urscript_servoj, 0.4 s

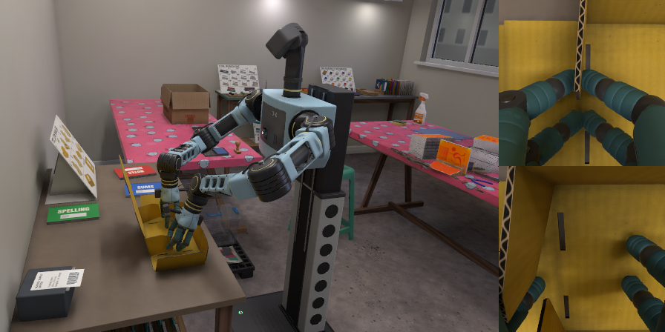R joints 46 23 -65 88 51 -93 -35, 462 -84 23, 0 0 -100, 0 100 0, 66, tips 19 -41 131, 19 41 132, -19 41 132, -19 -39 131. L joints 75 39 -107 108 -137 65 -6, 487 123 35, 42 0 -91, -1 -100 0, 0, tips 19 5 131, 19 -9 132, -19 -4 130, -19 6 130. Torso joints 692. Base. Camera 704 1251 729, -36 -87 -34, -93 36 6
servoj([0.8099, 0.4084, -1.1280, 1.5422, 0.8847, -1.6152, -0.6082]) # right
rq_move(105) # right
set_thumb([0.019, -0.041, 0.131]) # right
set_index([0.019, 0.041, 0.132]) # right
set_middle([-0.019, 0.041, 0.132]) # right
set_ring([-0.019, -0.039, 0.131]) # right
servoj([1.3056, 0.6773, -1.8620, 1.8764, -2.3902, 1.1279, -0.1011]) # left
rq_move(255) # left
set_thumb([0.019, 0.005, 0.131]) # left
set_index([0.019, -0.009, 0.132]) # left
set_middle([-0.019, -0.004, 0.130]) # left
set_ring([-0.019, 0.006, 0.130]) # left
set_torso([0.692])
set_base([0.000, 0.000, 0.0000])

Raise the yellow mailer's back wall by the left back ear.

servoj([0.8263, 0.4310, -1.1071, 1.5811, 0.9082, -1.6527, -0.6051]) # right
rq_move(164) # right
set_thumb([0.019, -0.028, 0.130]) # right
set_index([0.019, 0.025, 0.130]) # right
set_middle([-0.019, 0.025, 0.130]) # right
set_ring([-0.019, -0.024, 0.130]) # right
servoj([1.3140, 0.6694, -1.8901, 1.8660, -2.3839, 1.1120, -0.0892]) # left
set_thumb([0.019, -0.008, 0.125]) # left
set_index([0.019, 0.012, 0.121]) # left
set_middle([-0.019, 0.013, 0.121]) # left
set_ring([-0.019, -0.011, 0.121]) # left
set_base([0.000, 0.000, -0.0006])
